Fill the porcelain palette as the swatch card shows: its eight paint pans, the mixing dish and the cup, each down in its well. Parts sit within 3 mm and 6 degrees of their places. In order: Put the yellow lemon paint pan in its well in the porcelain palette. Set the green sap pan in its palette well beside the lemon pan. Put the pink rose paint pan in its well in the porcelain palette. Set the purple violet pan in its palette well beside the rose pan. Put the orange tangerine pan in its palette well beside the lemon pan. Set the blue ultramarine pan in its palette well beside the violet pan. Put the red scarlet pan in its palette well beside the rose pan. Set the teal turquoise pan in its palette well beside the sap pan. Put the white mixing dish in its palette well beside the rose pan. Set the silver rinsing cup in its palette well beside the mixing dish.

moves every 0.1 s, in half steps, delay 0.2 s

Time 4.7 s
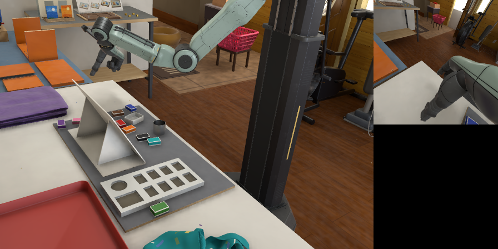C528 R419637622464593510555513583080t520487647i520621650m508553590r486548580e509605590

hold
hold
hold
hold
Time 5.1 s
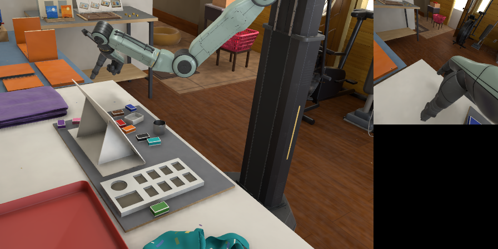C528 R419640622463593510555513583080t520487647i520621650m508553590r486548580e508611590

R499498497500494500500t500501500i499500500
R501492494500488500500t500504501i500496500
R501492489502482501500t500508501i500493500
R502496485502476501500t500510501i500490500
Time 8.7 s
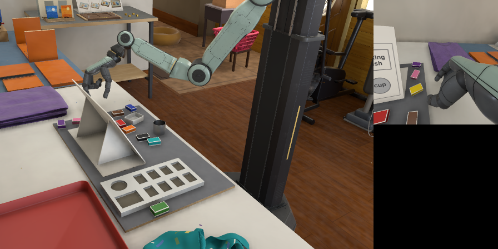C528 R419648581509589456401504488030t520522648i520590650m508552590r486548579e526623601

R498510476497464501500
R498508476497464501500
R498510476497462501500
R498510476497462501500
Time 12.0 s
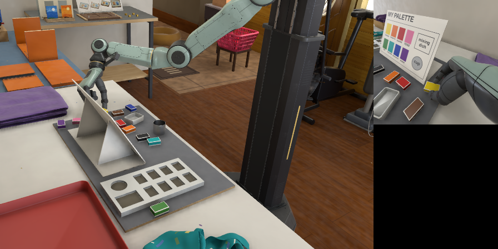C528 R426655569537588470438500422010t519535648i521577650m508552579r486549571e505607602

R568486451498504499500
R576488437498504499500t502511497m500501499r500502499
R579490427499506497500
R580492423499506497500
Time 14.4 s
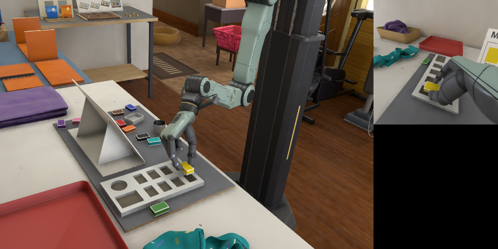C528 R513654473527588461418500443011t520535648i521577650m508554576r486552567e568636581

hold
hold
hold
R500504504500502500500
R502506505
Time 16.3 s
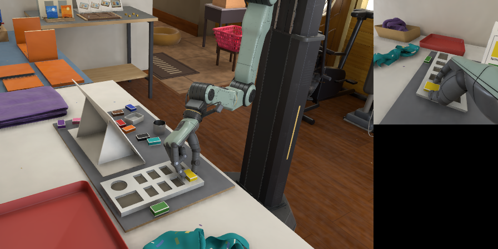C528 R515658471527588460416500445011t521535648i521577650m508554576r486552567e569636582

Rt500499500
Rt500498500i500500499
Ri500501500
Rt500494500i500505500m500500501r500500501
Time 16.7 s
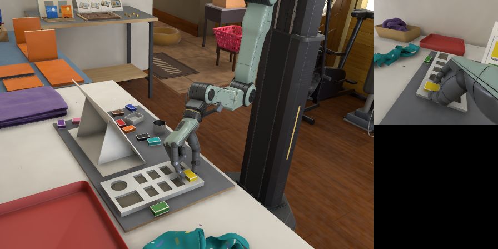C528 R515658471527588460416500445013t521534648i521579650m508554576r486552567e569636582

Rt499489500i499510500m500499506r500498505
Rt498483500i498515500m500499507r500499506
Rt498483500i498518500m500500507r500499506
Ri498521499m500500507r500499506
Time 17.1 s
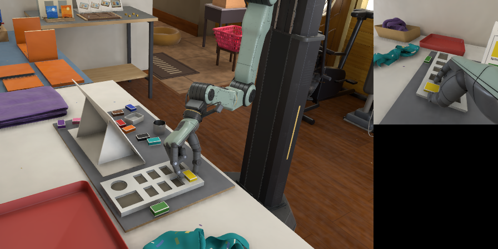C528 R515658471527588460416500445023t520527648i521584649m508553579r486551570e569636582

Ri500508500m500499506r500498505
Rt501499500i501500500m500499505r500498505
Ri501495501
R498492499
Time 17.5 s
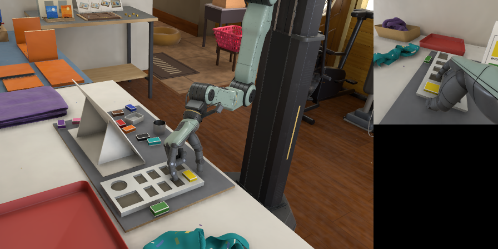C528 R515659471527588460416500445046t519513648i519604649m508553587r486549577e569636582

R497478496
R491472483498500499500
R478476461497500498500
R465484439495498497500
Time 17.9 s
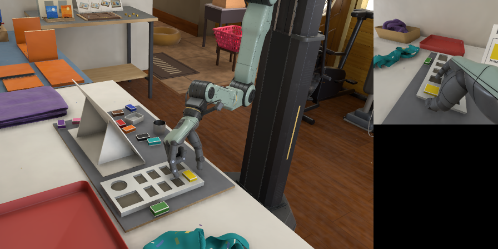C528 R515656470527587459416500445044t520513648i520599650m508552589r486548580e569636581

R456490423493498496500
R453496416493500496500
R452500414493500496500
R454504417493500496500
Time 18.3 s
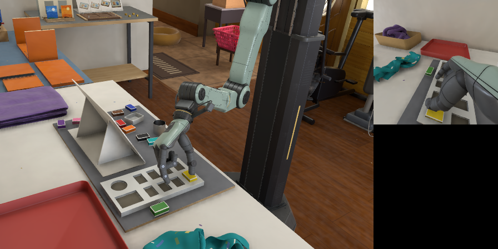C528 R507653455529585456417500444043t520513648i520599650m508552589r486548580e561633570

R458508428493500496500
R468512443
R478514461496502500500
R489512478496502500500
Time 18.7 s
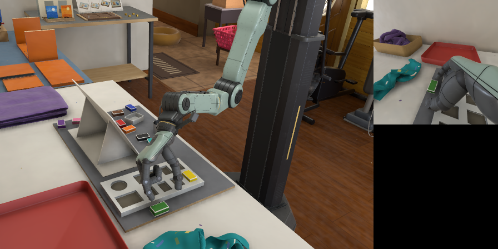C528 R497654438533582453417501444043t520513648i520599650m508552589r486548580e551626556

R496508491
hold
R500502500
hold
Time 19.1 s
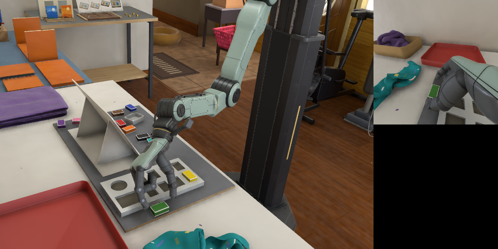C528 R495656434533581451417500444043t520513648i520599650m508552589r486548580e548624552

hold
hold
R500520500t500504501i500497500
R500536500t500508501i500493500
R502528501t500511500i500490500
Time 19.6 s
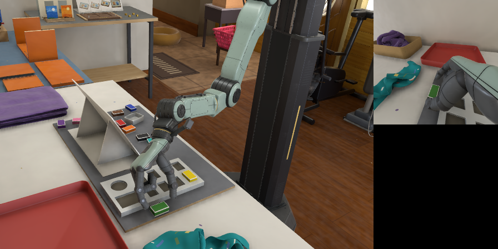C528 R495656434533581451417500444043t520513648i520599650m508552589r486548580e548624552

R500510500t500511500i500489500
R500502500t500505500i500493500
Ri500496499r500500499
Rt500506499i501492499m500500497r500500497
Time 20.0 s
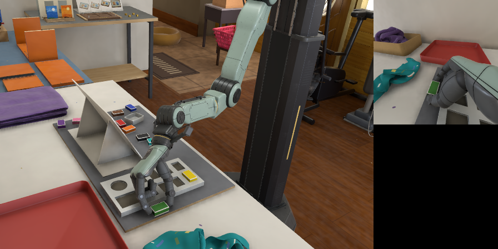C528 R495661434533581451417500444026t520525649i520588650m508552589r486548580e548624552

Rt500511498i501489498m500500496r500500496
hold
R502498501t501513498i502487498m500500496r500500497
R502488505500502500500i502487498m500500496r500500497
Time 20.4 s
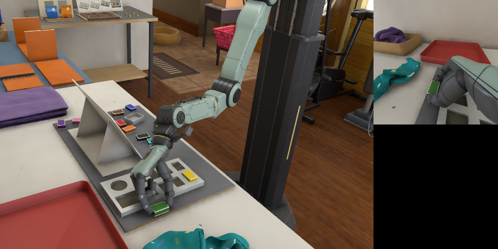C528 R495661434533581451417500444024t520526649i520586650m508553586r486548576e548624552

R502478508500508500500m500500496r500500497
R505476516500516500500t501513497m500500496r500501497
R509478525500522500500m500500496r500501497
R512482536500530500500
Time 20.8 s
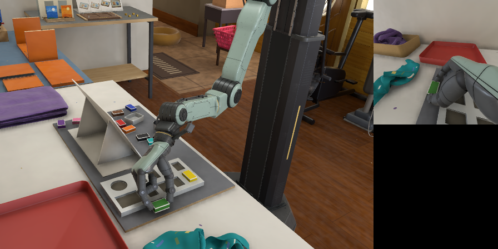C528 R495658435531581450415500448024t520526649i520586650m508553581r486548573e549625553

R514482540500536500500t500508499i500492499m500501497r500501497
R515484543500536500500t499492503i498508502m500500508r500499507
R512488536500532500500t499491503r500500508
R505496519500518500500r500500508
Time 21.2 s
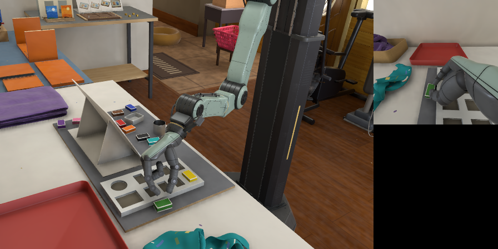C528 R497654443518581444405500470004t520539646i521572648m508553577r486550570e557629559

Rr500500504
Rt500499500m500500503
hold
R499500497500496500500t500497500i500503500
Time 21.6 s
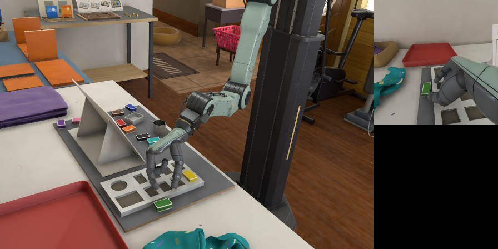C528 R498653447511580442402500481018t519530649i520582650m508552586r486549579e560631563

R498500492500492500500t500493500i500507500m499500502
R495502484500486500500t500490500i500510500
R496506479500482500500t500489500i499511500
R496508479500480500500t500489500i499510500
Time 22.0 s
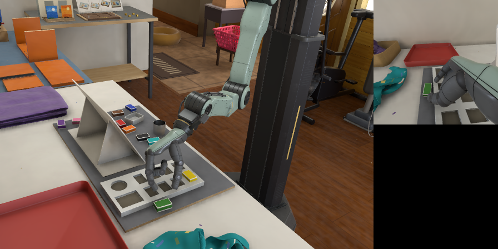C528 R498653445514581442403500476024t519526649i520587650m508552589r486549579e560631562

R496508479500480500500
R495510484500486500500
R496508486500490500500
R499504493500494500500
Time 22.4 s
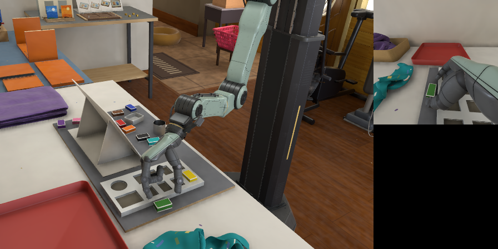C528 R497655441522581445407500462042t519514649i519598650m507552590r486549579e556629559

R499502497
hold
hold
hold
R500518496500492500500t500506500i500497500
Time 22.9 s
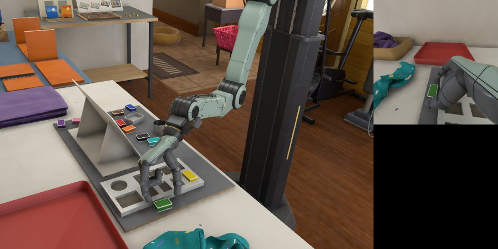C528 R497656439524581446409500459043t519513649i519598650m507552590r486549579e554628557

R500534491500484500500t500509500i500493500
R498528495t500512500i500490500
R498510499t500512500i500489500
Rt501500500i500498500
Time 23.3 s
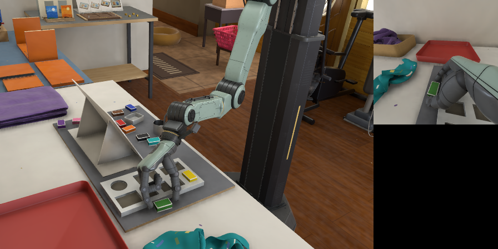C528 R497661438528581448412500453034t519520649i519594650m507552590r486549579e553627557

R502500501t501504499i501494499m500500499r500500499
Rt501508498i502490498m501500496r500500496
Rt501514497i502485497
Rm500500496r500500496
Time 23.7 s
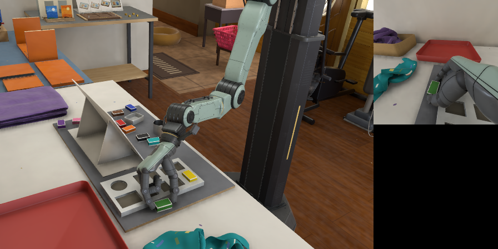C528 R497661438528581448412500453025t520525649i520588650m508552589r486549579e553627557

R500496500m500500496r500500497
R501484503t500511498m500500496r500500497
R502470505500504500500m500500496r500501497
R505466516500514500500m500500496r500501497
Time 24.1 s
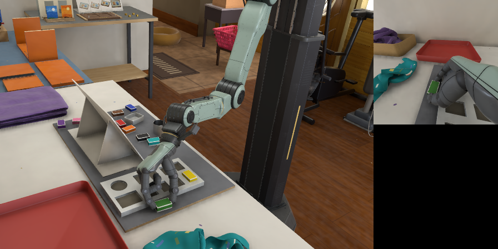C528 R497661438528581448412500453023t520527648i520587650m508552583r486549574e553627557

R508470527501524498500
R512476536501532498500t501511498m500500497r500501497
R514482540500536500500
R513488542500538500500m500501498r500501497
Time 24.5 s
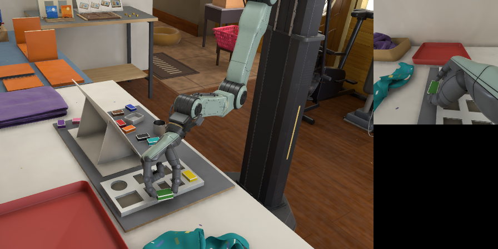C528 R498654442521581445406501465023t520527648i520587650m508552579r486550571e556629559

R513490542502538501500
R513492542502538501500
R513496542500538500500m500501499r500501500
R513498539500538500500
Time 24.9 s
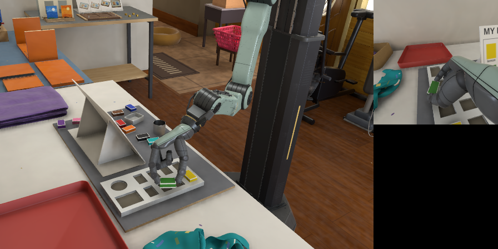C528 R500651452504581441400500493024t520527648i520587650m508553577r486551567e563632565

R514500540503540499500
R514500540503540499500
R513502539502538501500
R513504539502538501500
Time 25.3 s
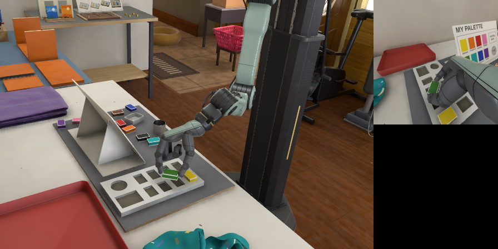C528 R503650461487581442403501523024t520527648i520587650m508554576r486552568e567633567

R513506539501538498500
R513506539501538498500
R513506539502538501500
R513508539502540501500
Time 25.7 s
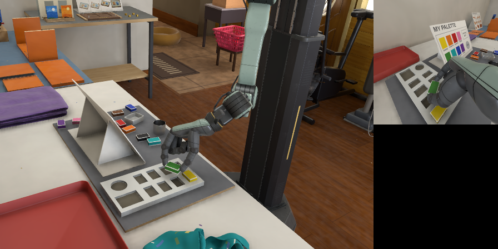C528 R505651470471581448413501549024t520527648i520587650m508554576r486552568e570633567

R511510538503540499500
R511510534501534498500
R509512528501530498500
R506512522503524499500
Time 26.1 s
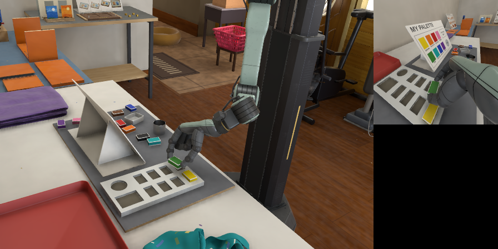C528 R507653479457581459431500572024t520527648i520587650m508554576r486552568e571632564

R505512516503516499500
R502510508500508500500
R501506503500504500500
hold
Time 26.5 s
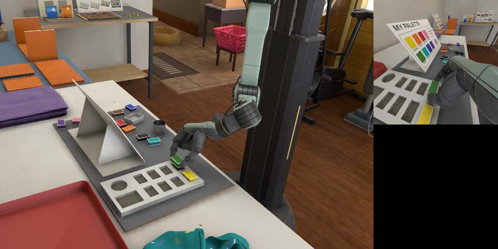C528 R508655483452581466443500582024t520527648i520587650m508554576r486552568e571632562

R500500500501500498500
hold
hold
R500502500
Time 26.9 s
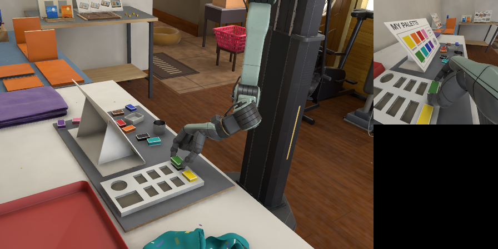C528 R508656483452581467444500583024t520527648i520587650m508554576r486552568e571632561

R502506501
R502510501
R500512500
R500510500
R500508500
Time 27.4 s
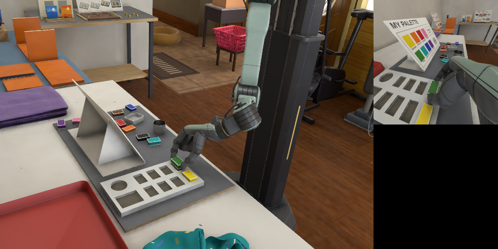C528 R508657484452581467444500583024t520527648i520587650m508554576r486552568e571632562

Rt502512498i501488498
hold
hold
Rt501509499i501491499
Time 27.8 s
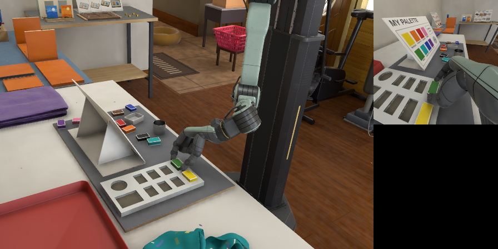C528 R508658483452581467444500583024t520527648i520586650m508554576r486552568e571632562

Rt500503500i500497500
Rt499500500i500501500
Rt500499500
Ri500501500
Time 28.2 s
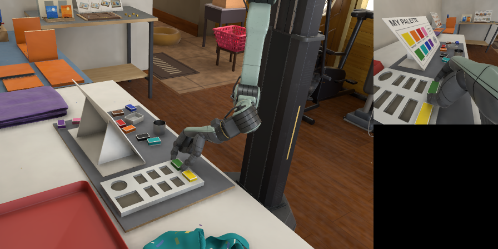C528 R508658483452581467444500583025t521526649i519586650m508554576r486552568e571632562

Rt500499500i500501500
Rt500499500i500502500
Rt500499500
Ri500502500
Rt500498500
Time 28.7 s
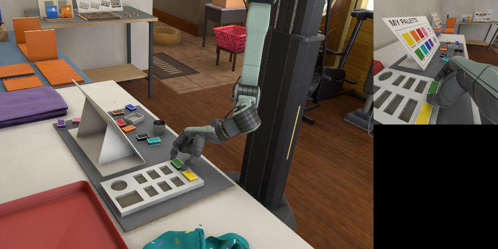C528 R508658483452581467444500583028t521524649i519588650m508554576r486552568e571632562

R500500500
R500488500t499498499
R500478500t499500500
R500482500t499500500m500499505r500498505
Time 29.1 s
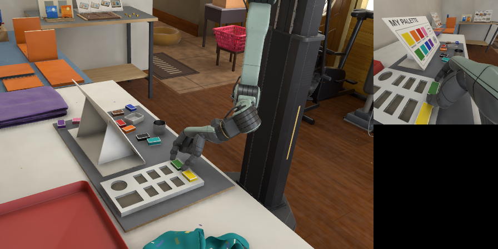C528 R508658484452581467444500583030t521523649i520590650m508554576r486552568e571632562

R500490500m500498509r500497508
Rm500499510r500497508
Rm500500507r500499506
Rm500500505r500500504
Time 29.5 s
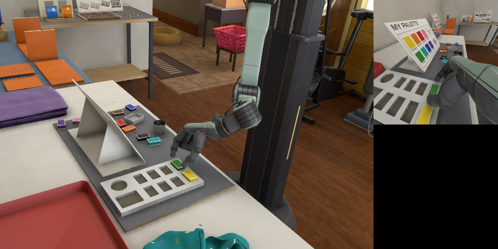C528 R508655483452581467444500583029t520522649i520590650m508552582r486549574e571632561

Rm500500503r500500503
R499498502t500498500i500502500r500500502
R491492511500498500500t500494500i500505500
R485484523499494502500t500491500i500509500
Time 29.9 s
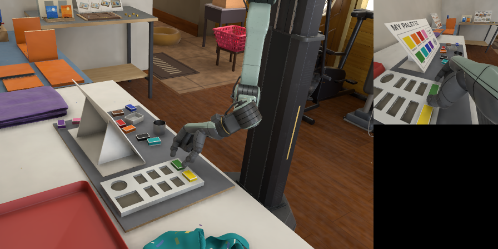C528 R508655483452581467444500583030t520522649i520590650m508552589r486548579e571632561

R475480541499488502500i500507500
R463478557498484503500
R452480574498480503500
R443484585498478503500
